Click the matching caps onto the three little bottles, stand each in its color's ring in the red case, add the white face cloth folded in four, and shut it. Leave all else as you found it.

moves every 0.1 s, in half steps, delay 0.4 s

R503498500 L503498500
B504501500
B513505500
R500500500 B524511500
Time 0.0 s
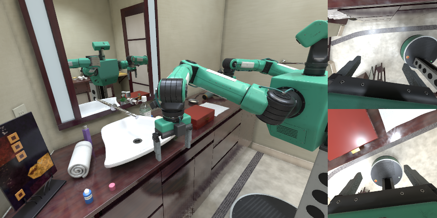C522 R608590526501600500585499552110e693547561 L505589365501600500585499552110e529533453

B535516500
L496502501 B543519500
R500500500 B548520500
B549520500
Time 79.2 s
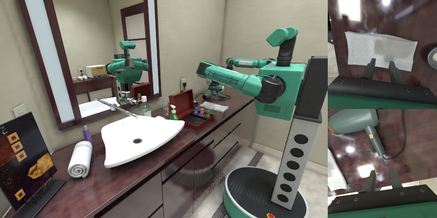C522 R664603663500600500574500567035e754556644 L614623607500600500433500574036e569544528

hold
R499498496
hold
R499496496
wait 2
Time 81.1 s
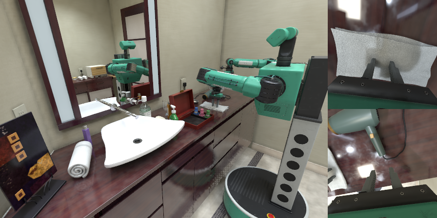C522 R663602663500600500574500567035e754556644 L618642606500600500432500573036e571554531

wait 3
L500504497500500500490
L501502499500500500490
L501502499500500500490
L500504497500500500490
L500504497500500500490
hold
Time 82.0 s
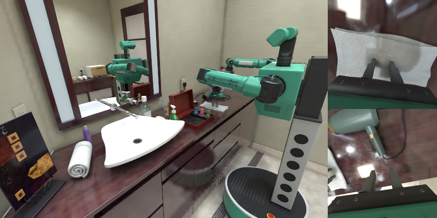C522 R663602663500600500574500567035e754556644 L618642606500600500432500573026e571554531

L500502497500500500492
L500502497500500500492
hold
L500504497500500500495
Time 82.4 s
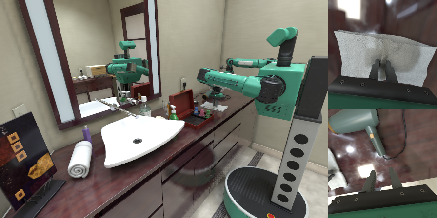C522 R663602663500600500574500567035e754556644 L618642606500600500432500573016e571554532

L500504497500500500495
L501498496
L500470494
L500436494
L500408497
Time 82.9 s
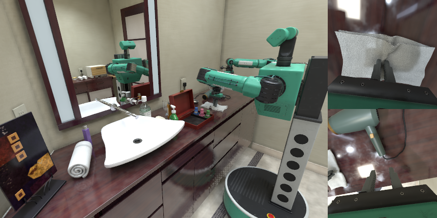C522 R663602663500600500574500567035e754556644 L618642606500600500432500573007e571554532

L501396496
L501392496
L500394497
L501394499500508500500
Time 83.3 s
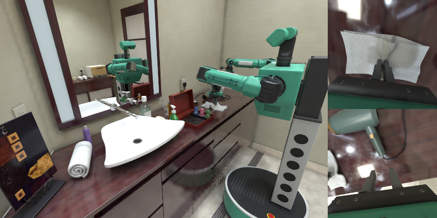C522 R663603663500600500574500567035e754556644 L617633606500600500432500573007e570548530

L498398493500520500500
L480416472500532500500e485462469
L460438450499540499500e464474451
L441462432499538499500e448488436
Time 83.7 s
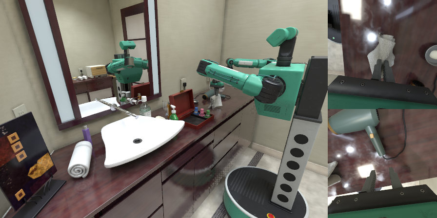C522 R663602663500600500574500567035e754556644 L617610606500600500433500574007e570536526

L432480423500532500500
L430492420500528500500
L431496419499526499500
L431498419497528500500
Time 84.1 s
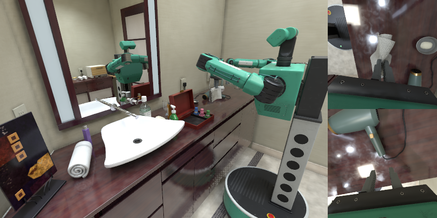C522 R663602663500600500574500567035e754556644 L612594599500600500453500588007e563530515

L431498419499530501500
L431498419500530500500e461510411
L431498419500530500500
L431496419497530500500
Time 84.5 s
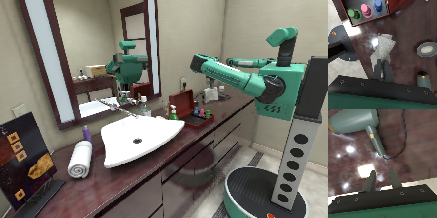C522 R663602663500600500574500567035e754556644 L596592582500600501472500596007e550531497

L431498419497530500500
L430498420500530500500
L430498420500530500500e486518408
L431496419500530500500e493516412
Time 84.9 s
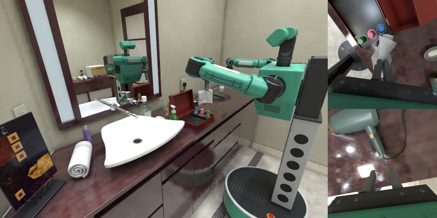C522 R663602663500600500574500567035e754556644 L581592565500600501495499600007e542534476

L432496420499530501500e496518412
L430498420499530501500e500522414
L430500420499530499500e504524415
L431504419499530499500e509524416
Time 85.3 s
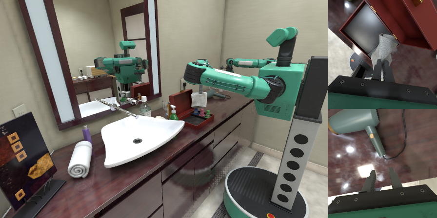C522 R663602663500600500574500567035e754556644 L565592548500600501517499598007e539539455

L432512420500532500500
L437530427499536501500
L445548436499538501500
L464558457500536500500
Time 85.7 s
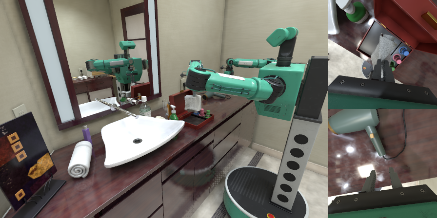C522 R663603663500600500574500567035e754556644 L550592531500600500539499592007e540544435

L483556478500530500500
L494534492499518501500
L501510499
L503500500
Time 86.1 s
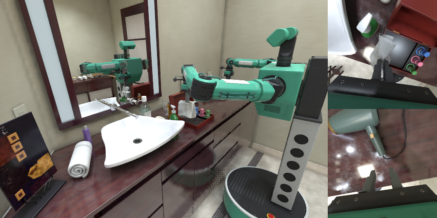C522 R663602663500600500574500567035e754556644 L537600516500600500561500579007e542551422

hold
hold
hold
hold
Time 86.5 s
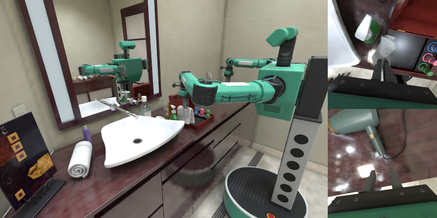C522 R663602663500600500574500567035e754556644 L535606514500600500570500572007e542553421

L516514513
L531532528503502500500e490500527
L540544536
L543544539
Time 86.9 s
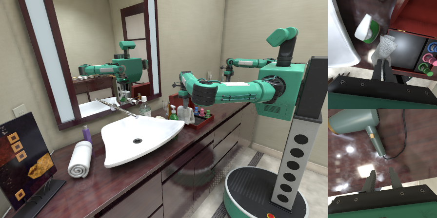C522 R663602663500600500574500567035e754556644 L535606514500600500570500572007e542553421

L546544542
L546542542
L544542543
L543544542
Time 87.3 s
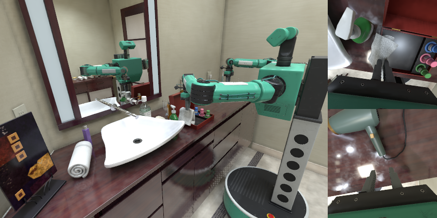C522 R663602663500600500574500567035e754556644 L542614521500600501570500571007e540554428

L542548540e491510561
L540548536e492514554
L533542532
L526536525
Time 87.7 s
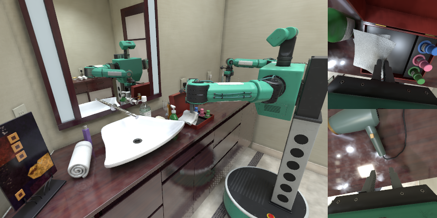C522 R663602663500600500574500567035e754556644 L552623531500600501570500571007e537557440

L520530517500502500500
L516522513
L510512507
hold
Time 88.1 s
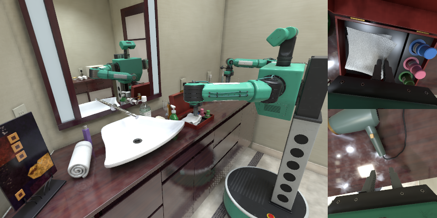C522 R663602663500600500574500567035e754555644 L559634539500600501570499571007e536561450

hold
hold
L500498497500500500516
hold
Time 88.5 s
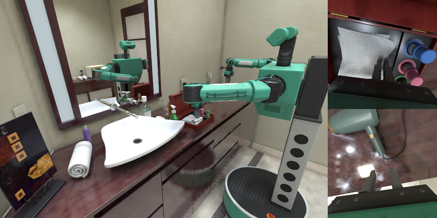C522 R663602663500600500574500567035e754555644 L562638541500600500570500571007e536562454

L501496499
hold
L500496497
L500492497
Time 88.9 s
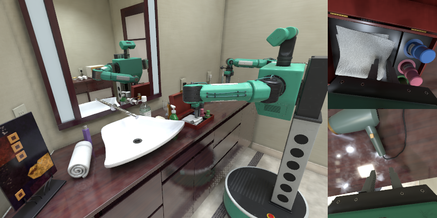C522 R663602663500600500574500567035e754555644 L562638541500600500570500571023e536562454

L499472499
L497446497
L491418494
L486402492e504454484
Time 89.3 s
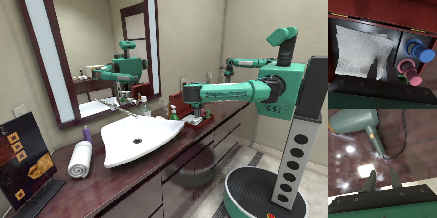C522 R663602663500600500574500567035e754555644 L562637541500600500570500571023e536562453

L479396490e505452483
L476402490e505456480
L477420492
L483446492500500500500
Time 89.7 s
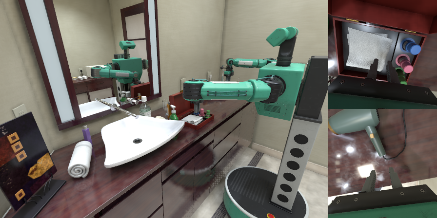C522 R663602663500600500574500567035e754556644 L560621541500600500570500571023e536555451

L491472494
L499490496
hold
hold
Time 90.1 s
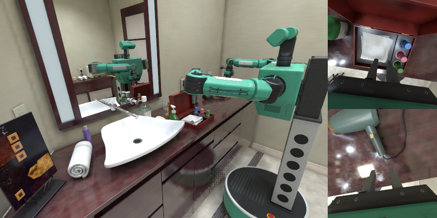C522 R663602663500600500574500567035e754556644 L555604539500600501570500571023e537547447

L492474509500500500540
L480448520500500500540
L461432540500498500536
L446430559
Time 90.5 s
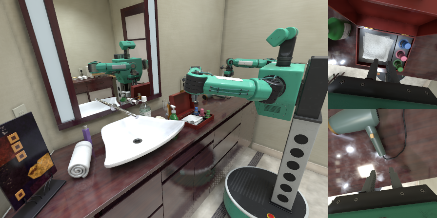C522 R663602663500600500574500567035e754556644 L555602539500600501570500571023e537547447

L436434569e507470571
L437442567e510472573
L447454554e509480562
L461468537
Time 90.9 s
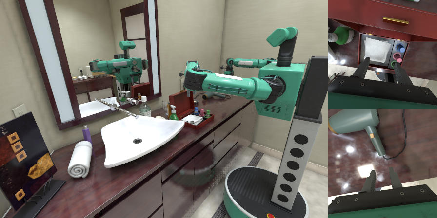C522 R663602663500600500574500567035e754556644 L547589548500600500570500572065e538542455

L480482517
L494494503
hold
hold
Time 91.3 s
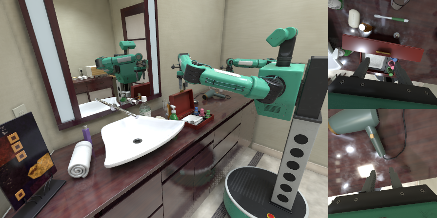C522 R663603663500600500574500567035e754556644 L535580560501600500570499572065e540537467

hold
hold
L501520499
L501540499
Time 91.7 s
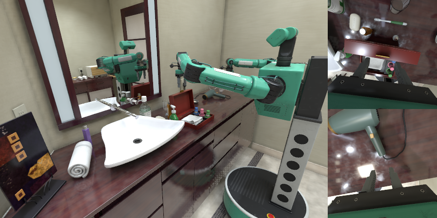C522 R663602663500600500574500567035e754556644 L534579561500600500570500572065e540537468

L500542497499500501500
L499532499
L501526499
L503520497
L501510496
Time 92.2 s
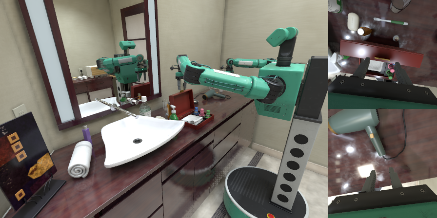C522 R663602663500600500574500567035e754556644 L534586561500600500570500572065e539540468

hold
hold
L500500497500500500474
hold
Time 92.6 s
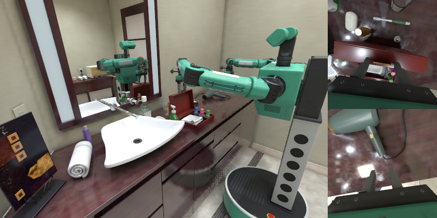C522 R663602663500600500574500567035e754556644 L535590561500600500570500572065e539542468

hold
hold
hold
hold
L514498486
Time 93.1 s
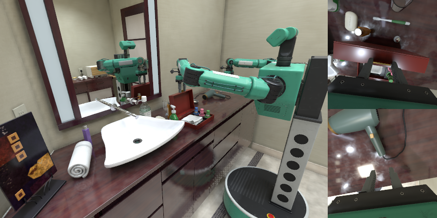C522 R663602663500600500574500567035e754556644 L534590561500600500570500572044e539542468

L538492464501500501500
L559494443503500503500
L570500431e498496439
L573510428501502501500e501496439
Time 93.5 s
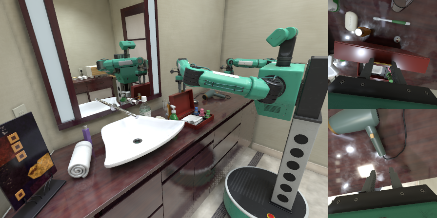C522 R663603663500600500574500567035e754556644 L535590560500600500570500572044e539542467

L573520431500502503500
L571532433500500503500
L568544433500500503500
L564554437500500503500
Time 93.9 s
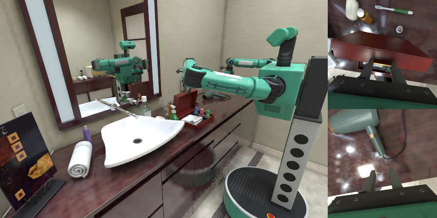C522 R663602663500600500574500567035e754556644 L549589547497600504570499572044e538541453

L559562443500500503500
L553572448500500503500e500526469
L547580454501500504500e500528477
L539586460e498534482
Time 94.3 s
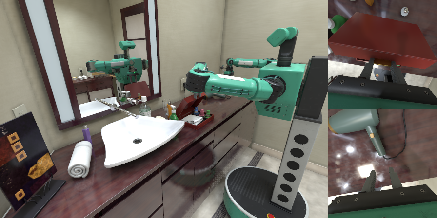C522 R663602663500600500574500567035e754556644 L563598533494600506570499572044e539545441

L532588467500500503500
L524584476501500504500
L515572481
L510554487500500500500
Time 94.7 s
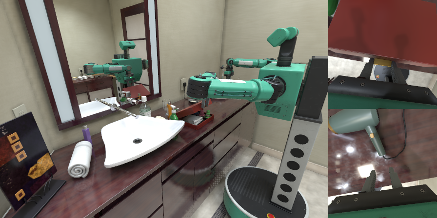C522 R663602663500600500574500567035e754556644 L573614523492599508570500571044e539552435

L507538490500500500500
L504522493
hold
hold
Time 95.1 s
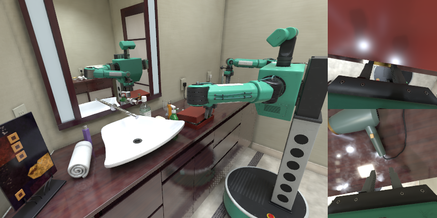C522 R663602663500600500574500567035e754556644 L577631520490599510570500571044e538560434

hold
L503502494499500499520
hold
L500498497
hold
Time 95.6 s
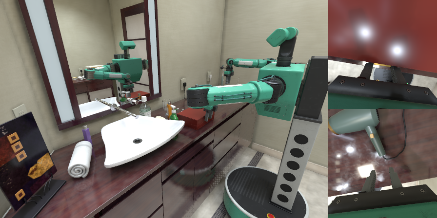C522 R663602663500600500574500567035e754556644 L577633520490599510570500571044e538561434

hold
L501494499
L501474496
L498450493
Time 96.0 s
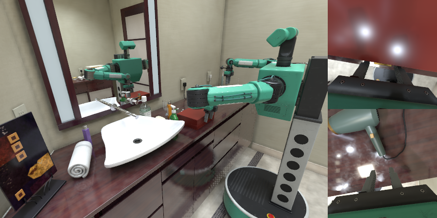C522 R663602663500600500574500567035e754556644 L577633519490599510570500571064e538562434

L486426492496500496500e507460484
L469410492491498492500e508456477
L456408494490498490500e510460479
L452416492490500490500e510468484
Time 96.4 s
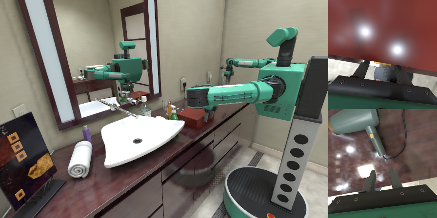C522 R663602663500600500574500567035e754556644 L577630519490599510570500571064e539559432

L460432492491500492500
L473450493494500494500
L487474496497500497500
L496492499499500499500
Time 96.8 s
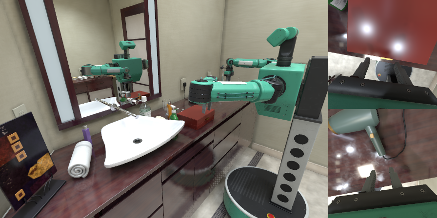C522 R663602663500600500574500567035e754556644 L570611517496600504570500572064e541550427

hold
hold
hold
hold
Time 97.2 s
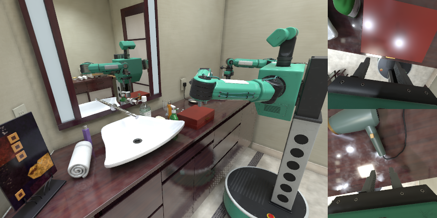C522 R663602663500600500574500567035e754556644 L565602517500600500570500572064e541549426

hold
hold
hold
hold
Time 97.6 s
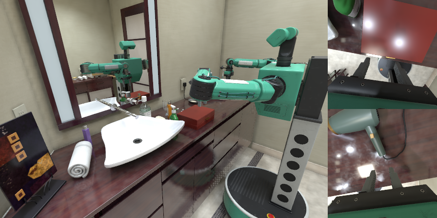C522 R663602663500600500574500567035e754556644 L565603517500600500570500572064e541549427

hold
hold
hold
hold
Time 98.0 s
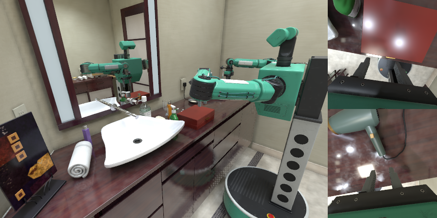C522 R663602663500600500574500567035e754556644 L565603517500600500570500572064e541549427

hold
hold
hold
hold
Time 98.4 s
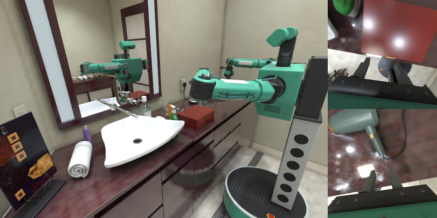C522 R663602663500600500574500567035e754556644 L565603517500600500570500572064e541549427

done
